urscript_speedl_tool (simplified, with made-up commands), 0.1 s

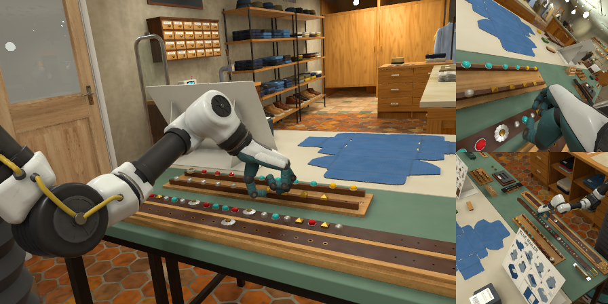R 63 294 671, 3 100 -2, 99 -3 16, 9, tips 18 30 106, 18 64 108, 6 43 74, -10 40 66, -21 39 60. Base. Camera 343, -3 27 96, 100 10 0

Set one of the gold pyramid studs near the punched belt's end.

speedl(in_tool([0.015, 0.085, -0.005, 0.01, 0.02, -0.65]), a=5)
rq_move(231)
set_thumb([0.000, 0.000, 0.000])
set_index([0.000, 0.000, 0.000])
set_middle([0.000, 0.000, 0.000])
set_ring([0.000, 0.000, 0.000])
set_little([0.000, 0.000, 0.000])
set_base([0.000, 0.000, 0.00])
